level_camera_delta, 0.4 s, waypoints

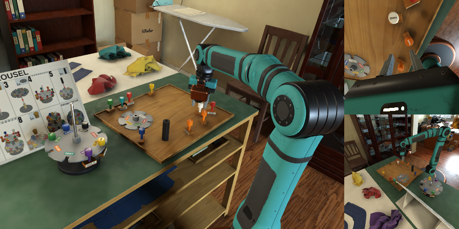R 162 592 1048, -1 100 -1, 97 1 -23, 42. Camera 1523, 4 53 85, 100 -7 0

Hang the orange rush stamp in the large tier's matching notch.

R532503514501508499500
